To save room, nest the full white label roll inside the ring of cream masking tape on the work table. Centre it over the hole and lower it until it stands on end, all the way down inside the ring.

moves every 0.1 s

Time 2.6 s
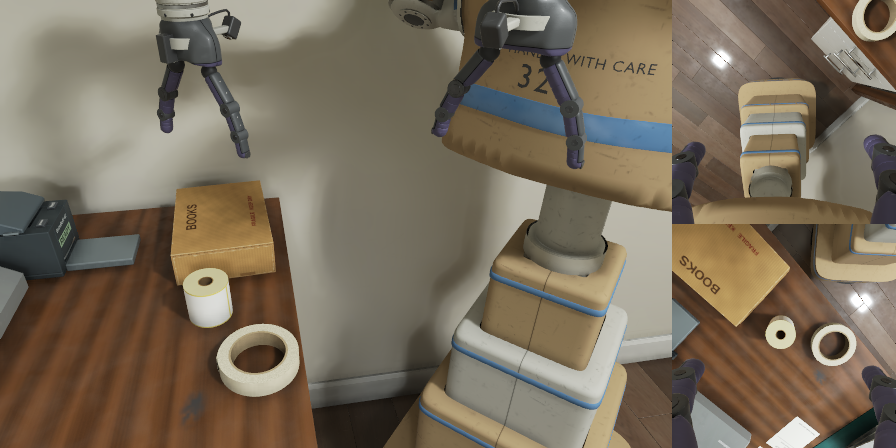C532 R454565410500600500582500443126t500426646i500574647e509484411 L544554379500600500418500557126t500575646i500426647e607468378

R502498500t500501500i500499500 L502499500
R501504501499499501500t500512500i500488500
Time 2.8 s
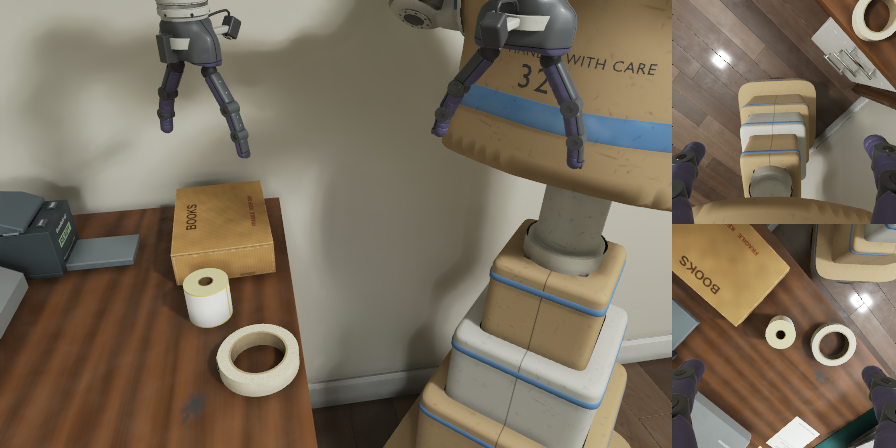C532 R454565410500600500582500443126t500426646i500573647e509484411 L544554379500600500418500557126t500575646i500426647e607468378

R500512501498498501500e498502499
R499526501496497502500t500511500i500489500e496507496
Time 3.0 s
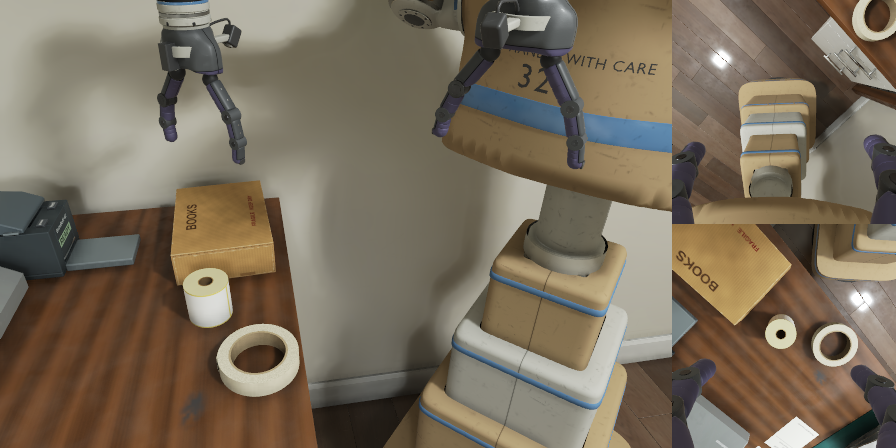C532 R454569410499600498583499445110t500436646i500563647e508485410 L544554379500600500418500557126t500575646i500426647e606468378

R499539500495496503500t500507499i500490499e492516492
R498549499494496504500t500506500i500491500
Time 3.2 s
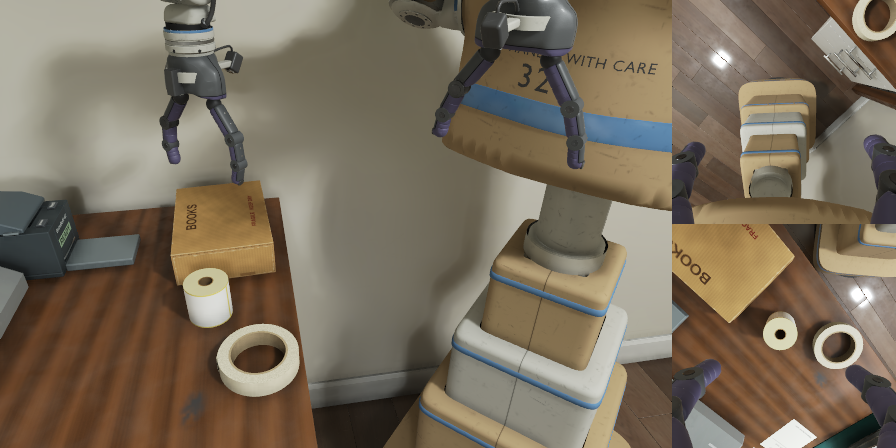C532 R453579410498600494585499447101t500441646i500558647e507488409 L544554379500600500418500557126t500575646i500426647e606468378

R498551499494496505500t500505500i500496500
R498553498493495505500t500501500i500499500
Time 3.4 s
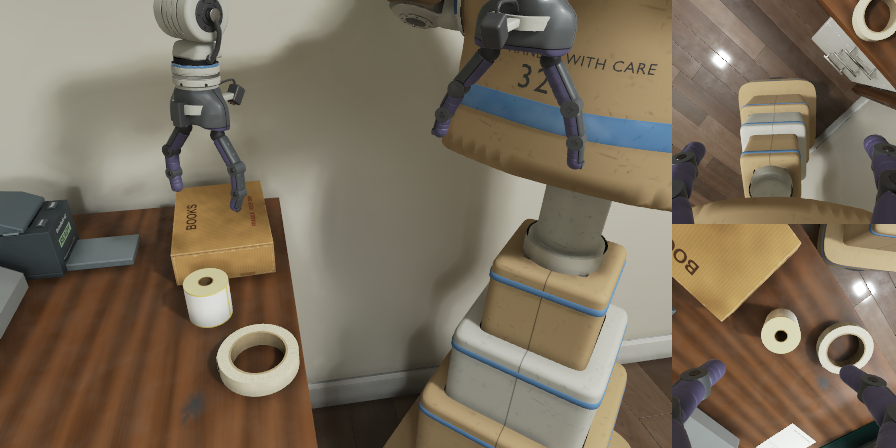C532 R453590409495599490586499450095t500443646i500555647e504493406 L544554379500600500418500557126t500575646i500426647e606468378

R498553498493495505500t500503501i500487500
R498547497493495504500t500501500i500498500
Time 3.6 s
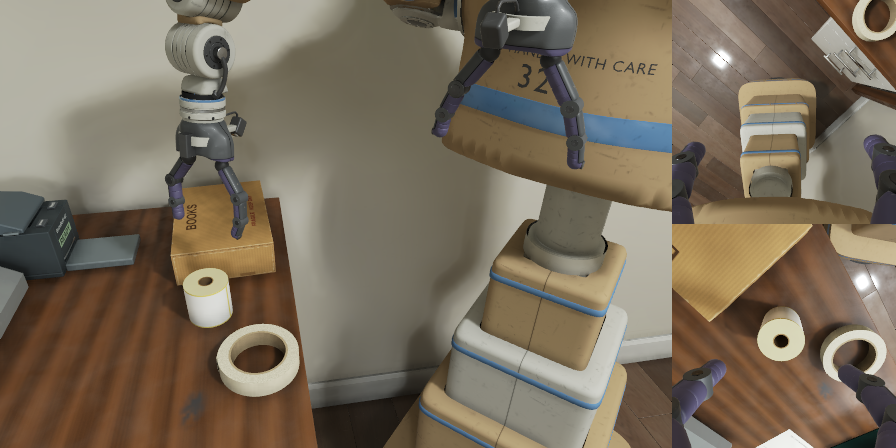C532 R452600408493599485588499453089t500444647i500550647e501500404 L544554379500600500418500557126t500575646i500426647e607468378

R499543497494495504500i500498500
R500532497494496504500t500502499i500505499
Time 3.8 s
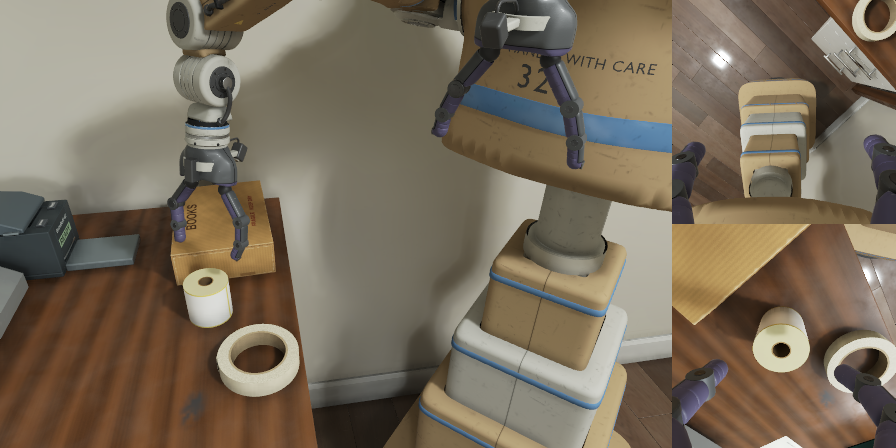C532 R451609408491598480590499456089t500445646i500550647e498507404 L544554379500600500418500557126t500575646i500426647e607468378

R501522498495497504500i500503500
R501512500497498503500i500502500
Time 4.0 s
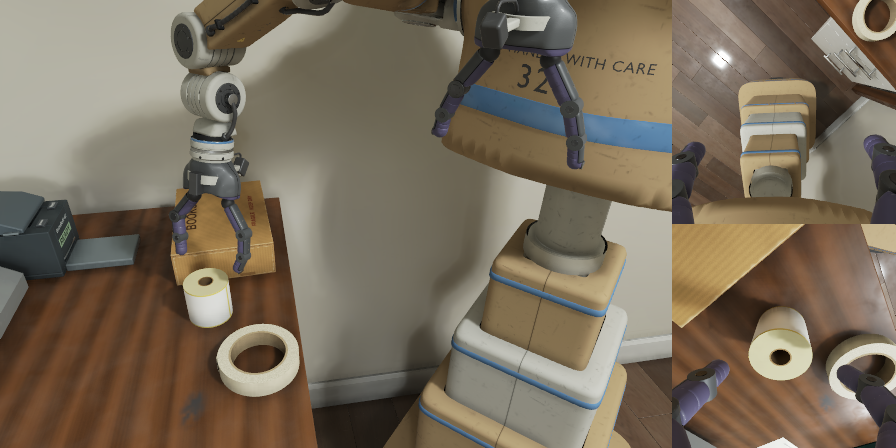C532 R451613407489597477591500458090t500447646i500552647e496511404 L544554379500600500418500557126t500575646i500426647e607468378

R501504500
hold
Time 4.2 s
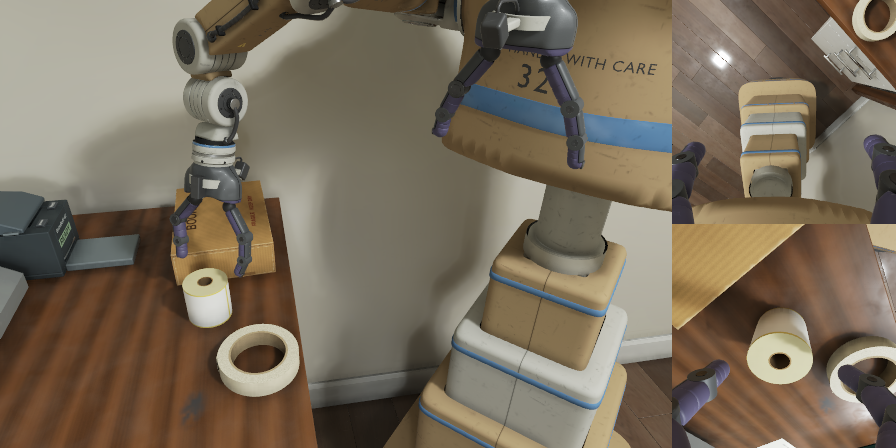C532 R451614407489597477591500458090t500447646i500553647e495512404 L544554379500600500418500557126t500575646i500426647e607468378

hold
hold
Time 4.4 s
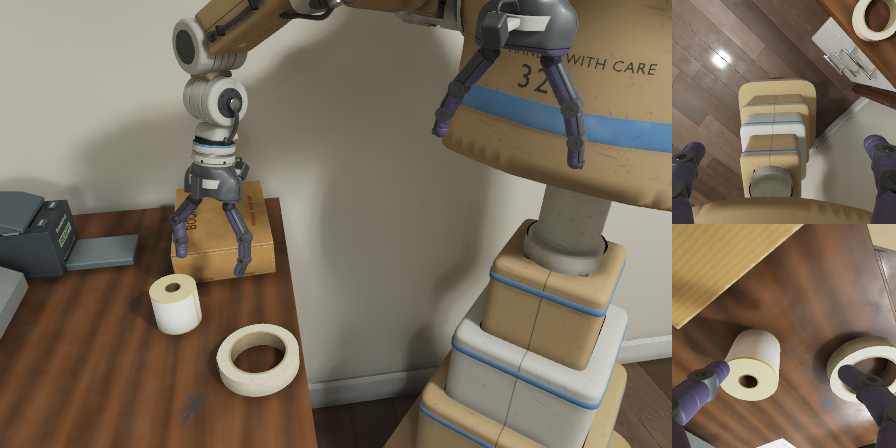C532 R451614407489597477591500458090t500447646i500553647e495512404 L544554379500600500418500557126t500575646i500426647e607468378

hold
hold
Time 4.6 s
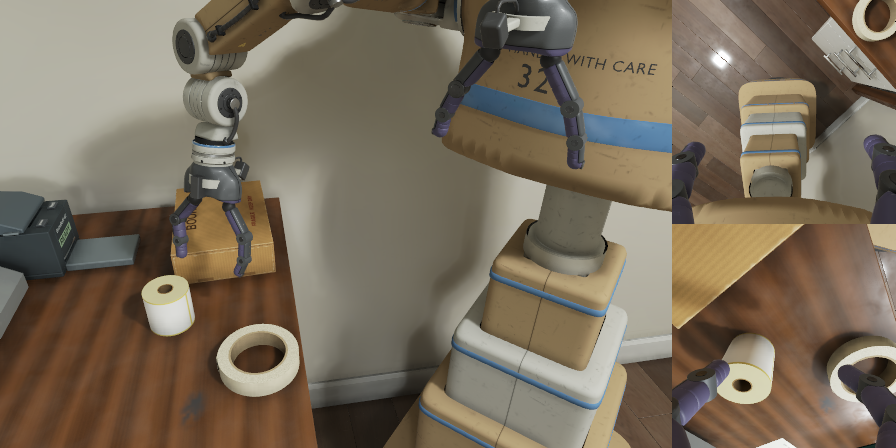C532 R451614407489597477591500458090t500447646i500553647e495512403 L544554379500600500418500557126t500575646i500426647e607468378

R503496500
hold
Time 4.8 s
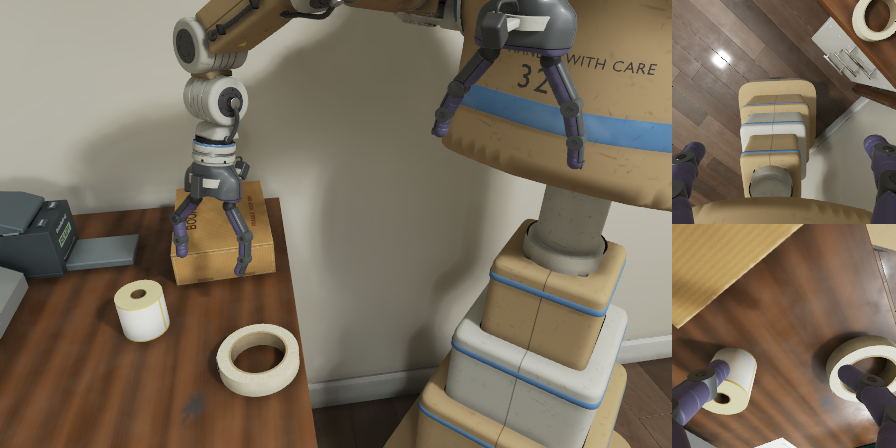C532 R451613407489597477591500458090t500447646i500553647e496512403 L544554379500600500418500557126t500575646i500426647e607468378

hold
hold
